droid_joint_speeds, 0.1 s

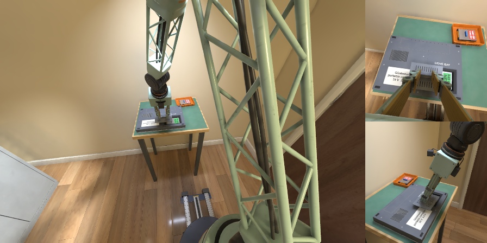R joints -22 28 119 -29 14 49, 743 240 88, 36 2 -93, 1 -100 -1, 38. Torso joints 41. Camera 63 198 628, 73 -10 -67, -14 -99 0

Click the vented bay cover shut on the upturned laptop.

[0.25, -0.06, 0.13, 0.12, -0.13, -0.34, 0.83, 0.000]
